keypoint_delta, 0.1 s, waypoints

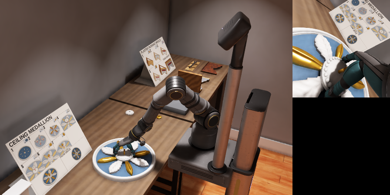R -79 1108 1374, -1 100 0, -100 -1 1, 81, tips 12 -14 101, 18 90 104, 4 88 106. Base. Camera 1146, 2 48 88, 100 -4 0

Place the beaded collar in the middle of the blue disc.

R500481502502500498502501500t499497499i500504499m500504499 B499499500
